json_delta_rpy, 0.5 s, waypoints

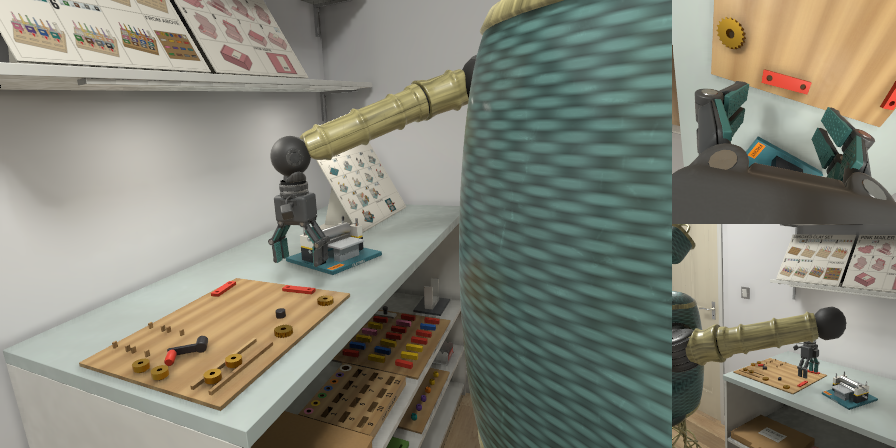R 718 -61 79, 0 0 -100, 91 42 0, 92. Base. Camera -102 480 395, 76 -60 -24, -63 -77 -7

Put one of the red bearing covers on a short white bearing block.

{"arm": {"position": {"x": -13.4, "y": 21.1, "z": -25.9}, "rotation": {"roll": 0.5, "pitch": 0.1, "yaw": 2.2}}}
